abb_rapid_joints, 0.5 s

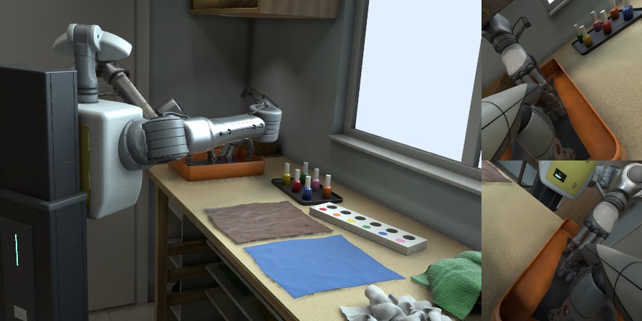R joints 85 33 -65 57 122 -104 -100, 681 -116 26, 0 0 -100, -83 55 0, 55, tips 13 15 134, 25 87 135, 7 87 135, -11 87 131. L joints 108 44 -110 128 46 -47 96, 548 -36 25, 0 0 -100, -83 55 0, 55, tips 13 -15 134, 25 -86 135, 6 -87 135, -11 -87 131. Torso joints 529. Base. Camera -911 -1016 517, 84 47 -25, 50 -86 5
T_ROB_R: MoveAbsJ [84.9,33.1,-64.8,57.2,122.4,-104.4,-99.5], vmax, fine, tool0;
T_ROB_R: g_MoveTo 55.0;
T_ROB_R: Set_thumb [12.8,15.4,133.8];
T_ROB_R: Set_index [24.8,86.5,135.5];
T_ROB_R: Set_middle [6.6,86.6,135.3];
T_ROB_R: Set_ring [-11.0,87.0,131.2];
T_ROB_L: MoveAbsJ [108.5,44.3,-110.2,128.1,45.7,-47.3,96.3], vmax, fine, tool0;
T_ROB_L: g_MoveTo 55.3;
T_ROB_L: Set_thumb [12.7,-14.8,134.2];
T_ROB_L: Set_index [24.6,-86.2,135.5];
T_ROB_L: Set_middle [6.4,-86.5,135.2];
T_ROB_L: Set_ring [-11.3,-87.3,131.3];
Set_torso [528.6];
Set_base [0.0,0.0,0.0];

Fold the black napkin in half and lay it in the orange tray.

T_ROB_R: MoveAbsJ [84.4,33.0,-64.8,57.4,122.1,-104.1,-99.6], vmax, fine, tool0;
T_ROB_R: g_MoveTo 55.1;
T_ROB_R: Set_thumb [12.9,15.0,133.8];
T_ROB_R: Set_index [24.5,86.6,135.5];
T_ROB_R: Set_middle [6.5,86.4,135.2];
T_ROB_R: Set_ring [-11.0,86.9,131.2];
T_ROB_L: MoveAbsJ [107.6,44.2,-110.3,128.0,44.8,-47.6,96.5], vmax, fine, tool0;
T_ROB_L: g_MoveTo 55.1;
T_ROB_L: Set_thumb [12.5,-14.8,134.2];
T_ROB_L: Set_index [24.6,-86.4,135.5];
T_ROB_L: Set_middle [6.4,-86.7,135.2];
T_ROB_L: Set_ring [-11.4,-87.1,131.2];
Set_base [0.0,0.1,0.0];
